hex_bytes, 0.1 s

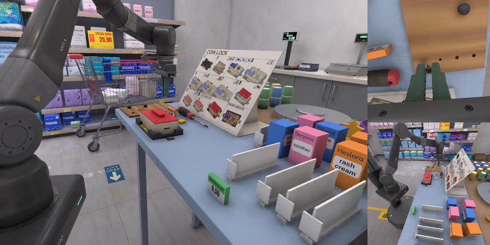R -74 184 912, 0 100 0, -48 0 88, 8. Base. Camera 266, 1 33 94, 100 -3 0

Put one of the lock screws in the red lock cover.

89C6F67F3800800800FFF800800800
